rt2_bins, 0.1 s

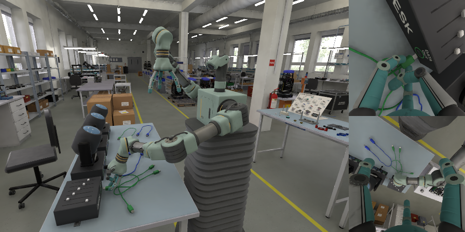R 379 56 1376, 0 0 -100, 0 100 0, 142, tips 0 -82 147, 71 41 147, -71 41 147. L 669 102 895, 42 2 -91, 91 1 42, 22, tips 0 -28 102, 15 -3 149, -14 -3 149. Base. Camera 574 932 1505, -27 -92 -29, -96 28 1

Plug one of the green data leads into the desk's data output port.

0 128 128 128 128 128 128 0 128 128 128 128 128 128 128 128 128 130 128 128 128 133 128 243 128 128 128 128 128 128 128 128 128 128 128 128
